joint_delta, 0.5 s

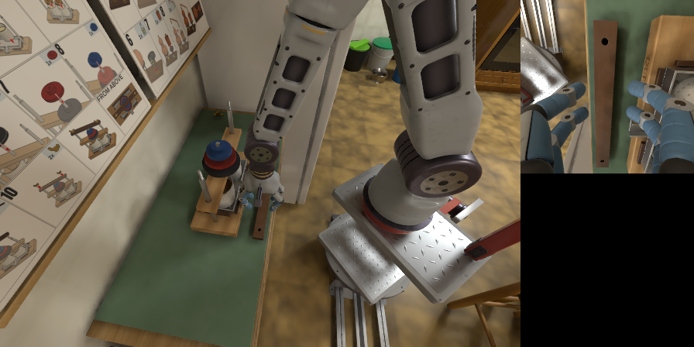R joints 37 26 139 -1 15 1, 548 -221 74, 0 -1 -100, 80 -60 1, 51, tips 18 -34 146, 18 33 146, -18 33 146, -18 -34 146. Torso joints 454. Base. Camera 742 96 688, -31 -53 -79, -86 51 0

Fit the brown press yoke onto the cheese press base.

R509528503498471508497t500503500i500498500m500497500r500503500 B500500500
